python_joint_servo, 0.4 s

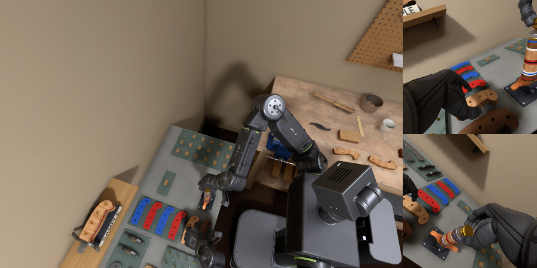R joints 132 21 -122 122 81 -64 105, 457 -37 183, -4 0 -100, 99 -9 -4, 19, tips 11 25 104, 21 56 105, 4 58 104, -8 34 49, -18 34 44. L joints 107 58 -124 128 42 -37 96, 474 123 83, 0 -40 -92, -99 12 -5, 24, tips 13 -14 104, 13 -64 106, 6 -36 62, -8 -34 55, -18 -33 50. Torso joints 740. Base. Camera 409 237 1122, 14 -50 -86, -97 -25 -1
right.servo_j([2.307, 0.366, -2.127, 2.122, 1.411, -1.125, 1.837])
right.gripper.move(0.019)
right.move_thumb(0.011, 0.025, 0.104)
right.move_index(0.021, 0.056, 0.105)
right.move_middle(0.004, 0.058, 0.104)
right.move_ring(-0.008, 0.034, 0.049)
right.move_little(-0.018, 0.034, 0.044)
left.servo_j([1.861, 1.009, -2.166, 2.233, 0.730, -0.648, 1.681])
left.gripper.move(0.024)
left.move_thumb(0.013, -0.014, 0.104)
left.move_index(0.013, -0.064, 0.106)
left.move_middle(0.006, -0.036, 0.062)
left.move_ring(-0.008, -0.034, 0.055)
left.move_little(-0.018, -0.033, 0.050)
torso.move(0.740)
base.move(0.000, 0.000, 0.000)

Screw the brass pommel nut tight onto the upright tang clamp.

right.servo_j([2.320, 0.506, -2.176, 2.162, 1.359, -0.838, 1.360])
right.gripper.move(0.024)
right.move_thumb(0.011, 0.022, 0.104)
right.move_index(0.021, 0.059, 0.105)
right.move_middle(0.004, 0.060, 0.105)
right.move_ring(-0.008, 0.035, 0.049)
right.move_little(-0.017, 0.034, 0.044)
left.servo_j([1.864, 1.007, -2.166, 2.232, 0.733, -0.649, 1.680])
left.move_index(0.013, -0.065, 0.106)
